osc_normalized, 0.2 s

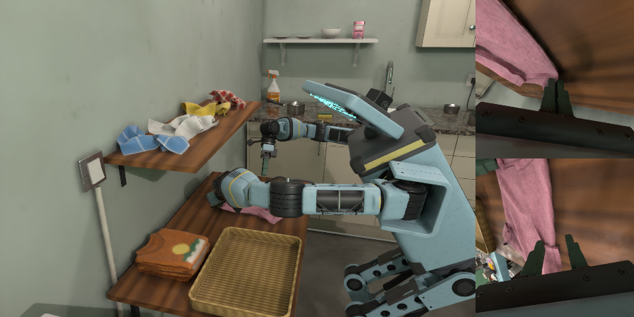R 555 -171 884, 1 51 -86, 24 -83 -50, 36. L 696 50 827, 30 -58 -76, 73 65 -21, 2. Base. Camera 321 1162 1491, 24 -90 -37, -97 -26 -1

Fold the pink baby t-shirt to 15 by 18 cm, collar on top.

[-0.253, 0.022, -0.030, -0.074, 0.067, 0.027, 0.35, 0.001, 0.001, 0.003, 0.000, 0.000, 0.000, 1.00, 0.000, 0.000, 0.000]
